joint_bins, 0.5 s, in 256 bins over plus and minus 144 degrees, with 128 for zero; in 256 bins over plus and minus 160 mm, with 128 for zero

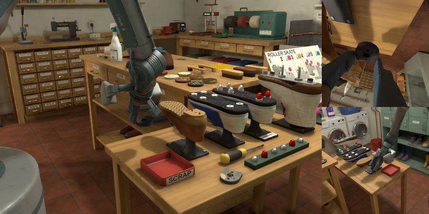R joints 17 36 121 80 37 -147, 560 -4 121, 37 51 -77, -83 55 -4, 51. Torso joints 176. Camera -144 -575 447, 79 53 -31, 55 -84 -3

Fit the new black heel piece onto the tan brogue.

136 126 116 107 139 142 135 128
